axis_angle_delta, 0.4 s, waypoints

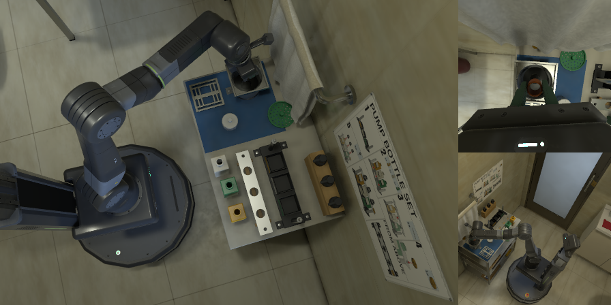R 577 234 902, 25 5 -97, 21 -98 0, 31. Camera 417 -222 1984, 4 20 -98, 97 -22 0

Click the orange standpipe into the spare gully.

position: 0.1 0.2 -4.4; rotation: 0.89 -0.46 -0.04 0.2; gripper: 0.0
